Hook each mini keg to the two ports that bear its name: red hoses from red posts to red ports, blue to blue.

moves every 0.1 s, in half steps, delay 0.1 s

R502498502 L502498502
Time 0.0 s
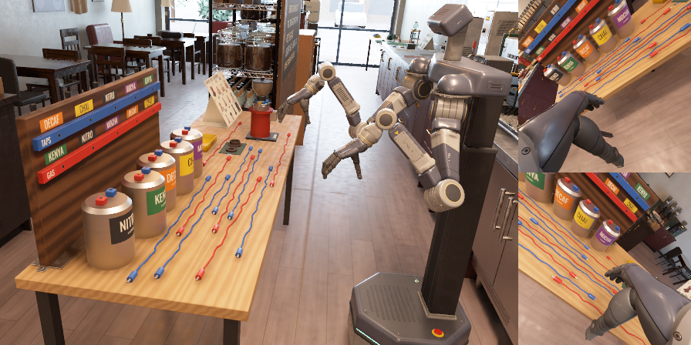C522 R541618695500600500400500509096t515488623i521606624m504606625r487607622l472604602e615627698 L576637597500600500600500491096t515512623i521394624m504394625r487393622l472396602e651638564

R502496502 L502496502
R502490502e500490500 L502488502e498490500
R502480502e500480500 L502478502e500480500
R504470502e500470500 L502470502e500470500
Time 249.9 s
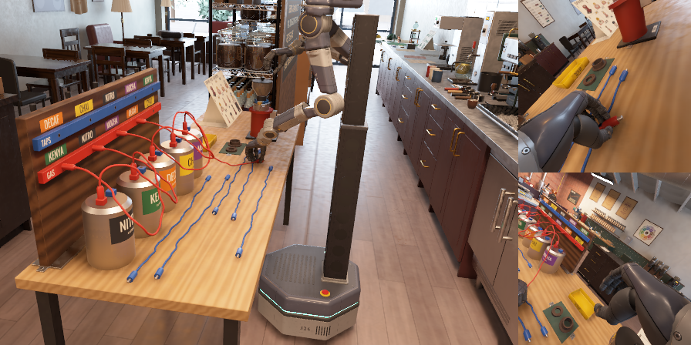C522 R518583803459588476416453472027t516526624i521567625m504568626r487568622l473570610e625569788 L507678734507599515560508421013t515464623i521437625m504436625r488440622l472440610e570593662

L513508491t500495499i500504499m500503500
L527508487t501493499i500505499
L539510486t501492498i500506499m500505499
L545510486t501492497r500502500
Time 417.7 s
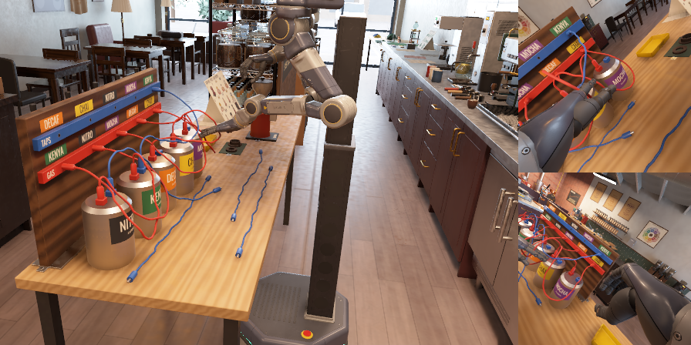C522 R492583734458588476416453474026t515526624i521567625m504567625r487568621l473570609e564592700 L476633646494599514584513448052t569412587i535351589m506339592r477352593l451376582e563578579

L518486494481502472500i499502503m500502503
L518484494481504470500m500501502
L518484494481504470500i499501501m500501502
L520484494481504470500i499501501m500502502
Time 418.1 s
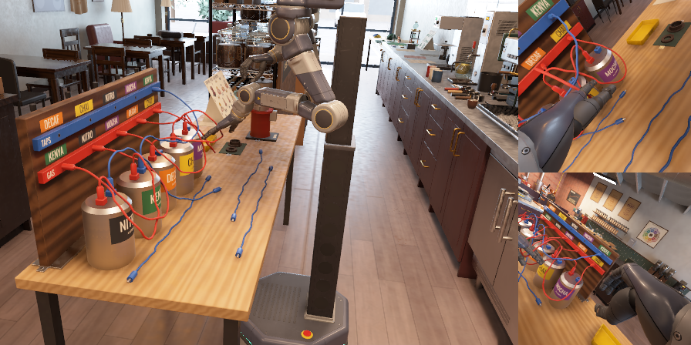C522 R492583734458588476416453474026t515526624i521567625m504567625r487568621l473570609e564592700 L479631645511599503584492446050t569412587i534353592m506342596r477352593l451376582e558583584

L519486492481502470500
L519486492479502470500m501501501
L520486494479504470500
L520486494481504470500
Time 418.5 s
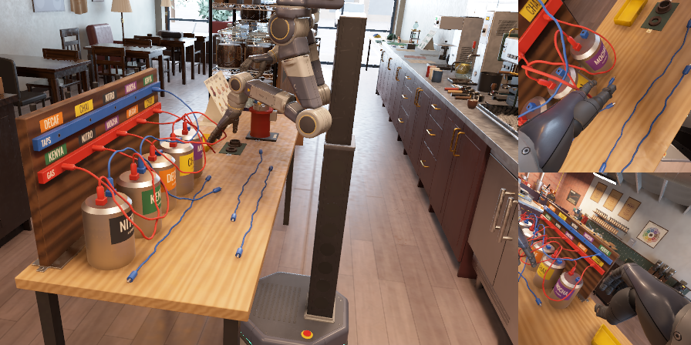C522 R492583734458588476416453474026t515526624i521567625m504567625r487568621l473570609e564592700 L485627642536592486577462448048t569412587i534354593m506344598r477352593l451376582e547590590

L516490495486502475500m500499499
hold
Li500499500
hold
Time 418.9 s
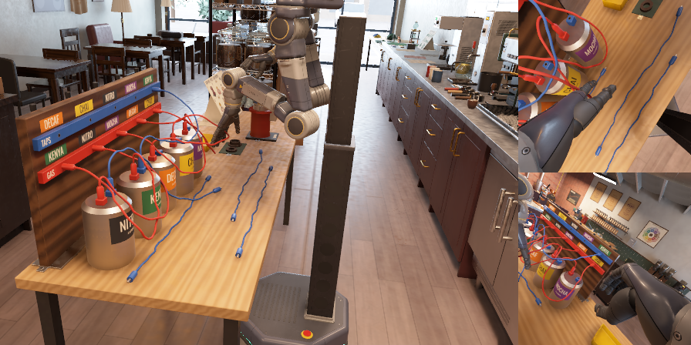C522 R492583734458588476416453474026t515526624i521567625m504567625r487568621l473570609e564592700 L488625641548585478570448451049t569412587i534354593m506343597r477352593l451376582e539594596

hold
Li500501501
hold
L500498498
hold
L500500498500500500500
hold
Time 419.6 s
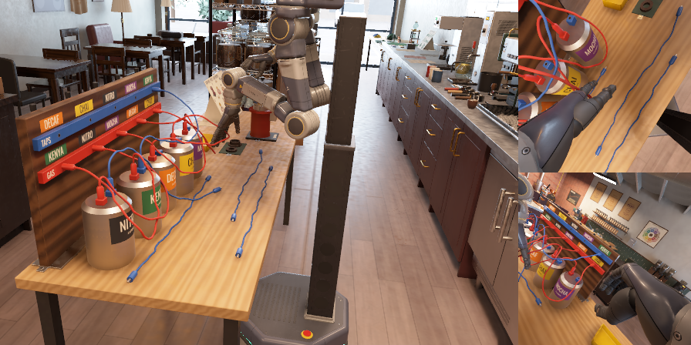C522 R492583734458588476416453474026t515526624i521567625m504567625r487568621l473570609e564592700 L488625641548585478569448451048t569412587i534355594m506343597r477352593l451376582e539594596

hold
L498500502505496512500
L497502506510490523500i500500501
L497504506513486527500
L497504506514486527500
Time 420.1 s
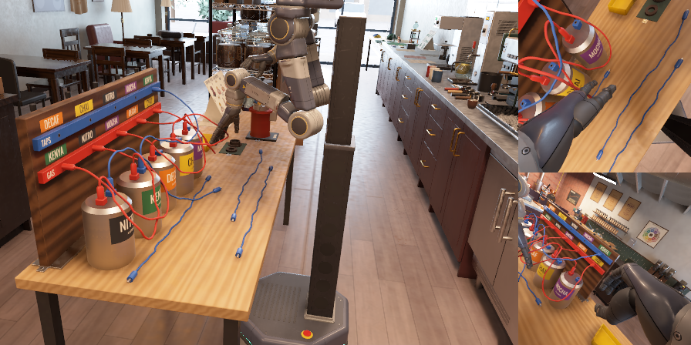C522 R492583734459588476416453474026t515526624i521567625m504567625r487568621l473570609e564592700 L487625642542589483575455452048t569412587i535355594m506343597r477352593l451376582e543592593

L497504506514488527500
L495504507513488527500
L495506509513488527500i499500500
L495506509514488527500
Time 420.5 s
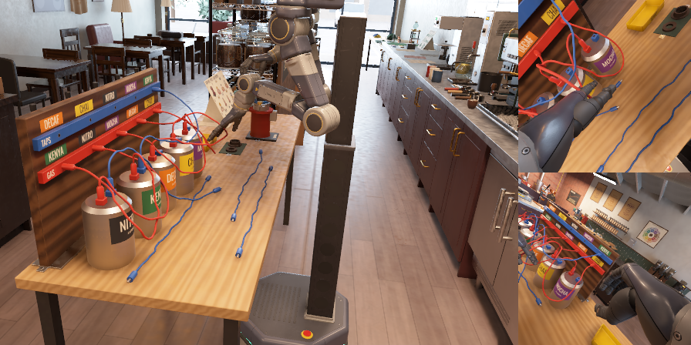C522 R492583734458588476416453474026t515526624i521567625m504567625r487568621l473570609e564592700 L485627644523597495587477456048t569412587i535355594m506343598r477352593l451376582e553586585

L497506506514486527500m500500499
L497506506513486527500i499499499
L495506509513488529500
L495506509513490527500i500499499m500499499e538470497
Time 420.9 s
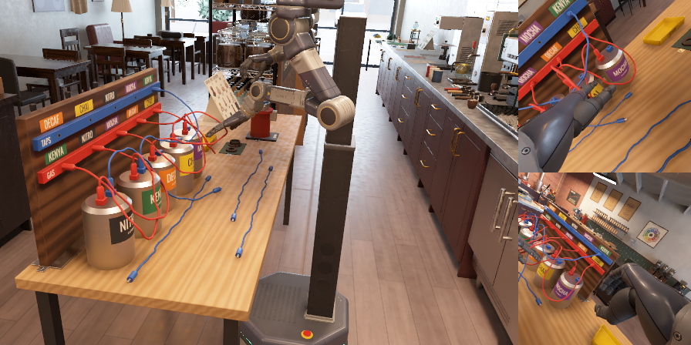C522 R492583734458588476416453474026t515526624i521567625m504567625r487568621l473570609e564592700 L483628646503600507593500464048t569412587i534354594m505344598r477352593l451376582e563579579

L499504506507494515500
hold
hold
hold
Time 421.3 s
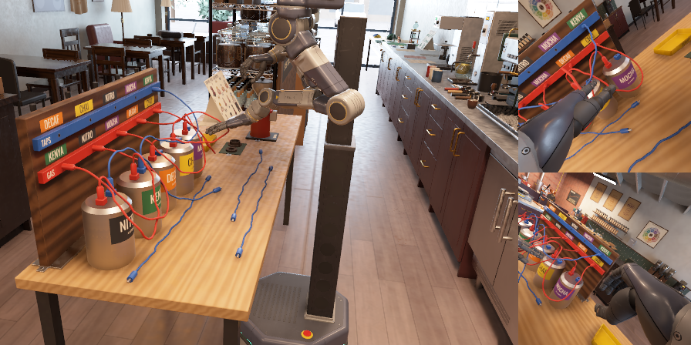C522 R492583734458588476416453474026t515526624i521567625m504567625r487568621l473570609e564592700 L482629648490599512594514469049t569412587i534354593m505343597r477352593l451376582e568575579

L502500498
L508498497
L512496497m501500501
L512498495
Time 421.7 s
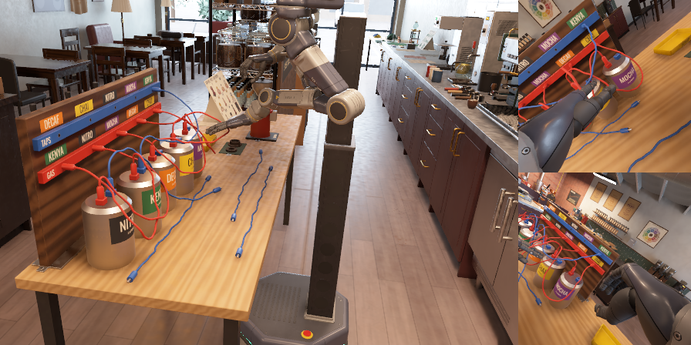C522 R492583734458588476416453474026t515526624i521567625m504567625r487568621l473570609e564592700 L482629648490599512594514469049t569412587i534354593m505343597r477352593l451376582e569574579

L510498495i500500501
L510498497
L510498497
L510498497
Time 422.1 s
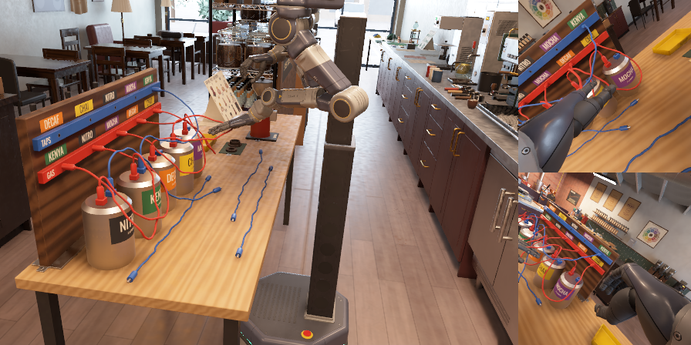C522 R492583734458588476416453474026t515526624i521567625m504567625r487568621l473570609e564592700 L485628647490599512594514469049t569412587i534354594m506343598r477352593l451376582e571572578

L512498497
L512498497
L512498497
L512498497
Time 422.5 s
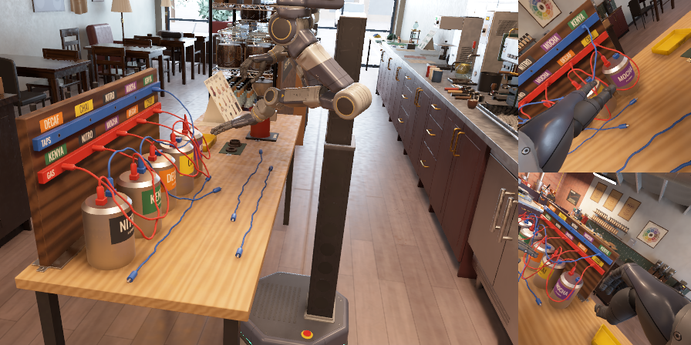C522 R492583734458588476416453474026t515526624i521567625m504567625r487568621l473570609e564592700 L487628646490599512594514469049t569412587i534354593m506343598r477352593l451376582e573569578

L512498497
L510498497
L510498497
L512498495
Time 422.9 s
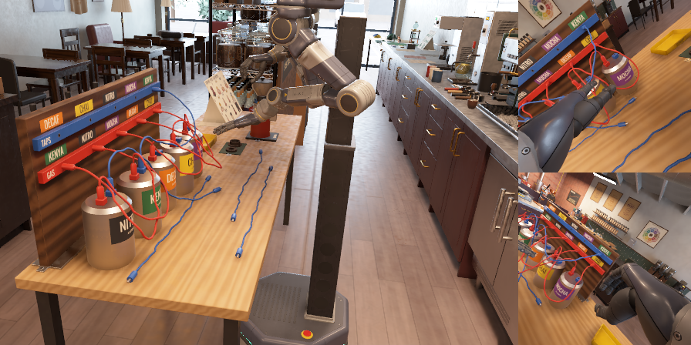C522 R492583734458588476416453474026t515526624i521567625m504567625r487568621l473570609e564592700 L489628646490599512594514469049t569412587i534354593m506343598r477352593l451376582e575567578

L512498495
L510498497
L510498497
L512498497
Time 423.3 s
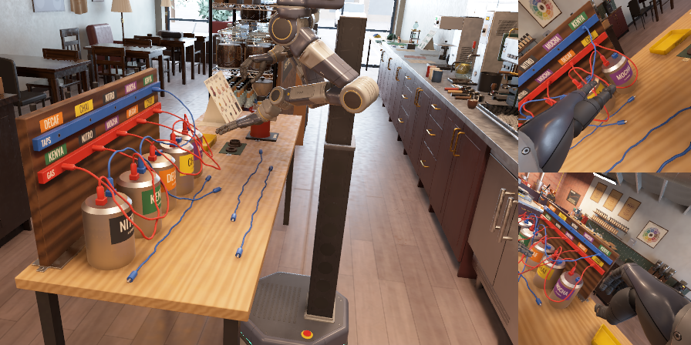C522 R492583734458588476416453474026t515526624i521567625m504567625r487568621l473570609e564592700 L492627645490599512594513469049t569412587i534354593m506343598r477352593l451376582e577564578

L510498497
hold
hold
hold
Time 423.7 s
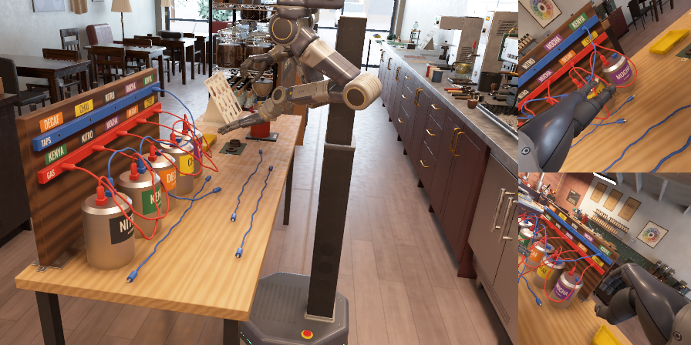C522 R492583734458588476416453474026t515526624i521567625m504567625r487568621l473570609e564592700 L494627645490599512594514469049t569412587i534354593m506343598r477352593l451376582e579562578

hold
hold
hold
hold
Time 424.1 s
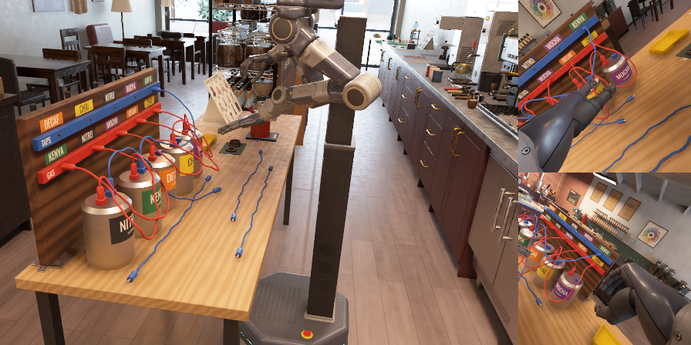C522 R492583734458588476416453474026t515526624i521567625m504567625r487568621l473570609e564592700 L494627645490599512594513469049t569412587i534354593m506343598r477352593l451376582e579562578

Lt500501501
Lt505514508i497506508m499504504r500501502
Lt500545528i493518519m499513514r503507509l502502503
Lt474575537i490527524m498533523r506518518l507504507
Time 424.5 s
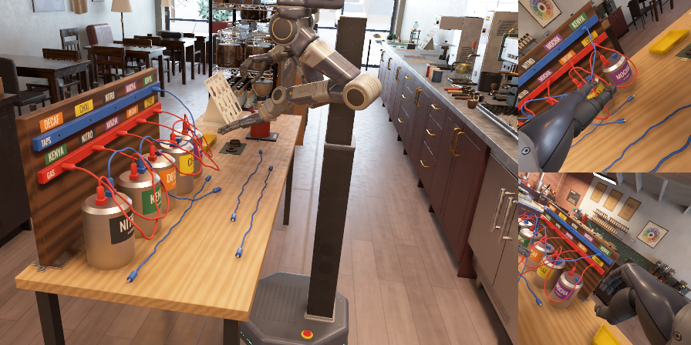C522 R492583734458588476416453474026t515526624i521567625m504567625r487568621l473570609e564592700 L494627645490599512594513469051t570415589i533355595m506344599r477352593l451376582e579562578

Lt447582527i490533522m499538520r508527521l513510514
Lt452557510m499532513r507531518l517516516
Lt473530498m500519504r505522510l513512511
L500500500t487511497r502513505l507506505
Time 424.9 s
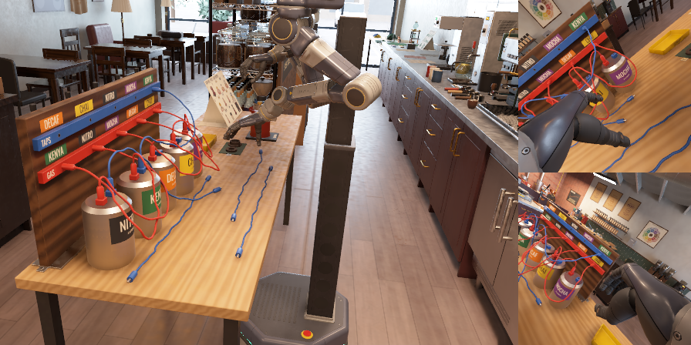C522 R492583734458588476416453474026t515526624i521567625m504567625r487568621l473570609e564592700 L494627645490599512594513469096t529501626i522390623m504384624r485381617l464387595e579562578

Ll503504503
L500510500502502500500t495491501i500506501m500507500r500508501l502507504
L496536498500510498500t498484501i500512501m500513500r500513500l502511506
L492560497498516496500i500513501m500513501r500512500
